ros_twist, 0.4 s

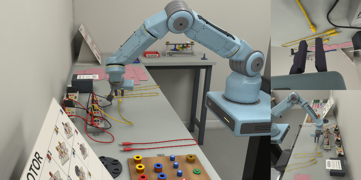R 616 -126 62, -9 -55 -83, 98 -18 1, 18. Base. Camera 711 1104 511, -14 -93 -33, -99 14 2

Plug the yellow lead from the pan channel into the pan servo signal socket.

twist: {linear: {x: -0.006, y: -0.026, z: -0.021}, angular: {x: 0.00, y: 0.00, z: 0.04}}
gripper: {position: 0.018}
cmd_vel: {linear: {x: 0.000, y: 0.000}, angular: {z: 0.000}}
